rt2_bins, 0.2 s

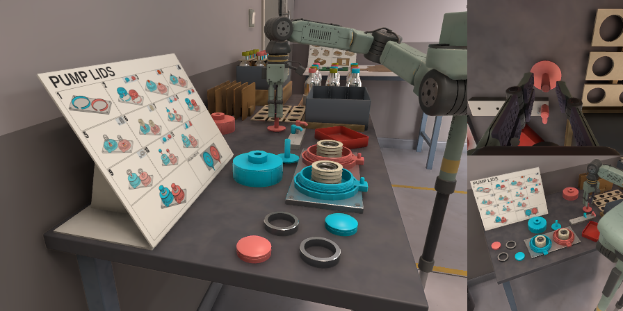R 611 -263 71, 0 0 -100, -27 -96 0, 32. Base. Camera 712 797 315, 4 -94 -35, -100 -3 -2

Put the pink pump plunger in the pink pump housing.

0 128 128 119 128 128 128 186 128 128 128
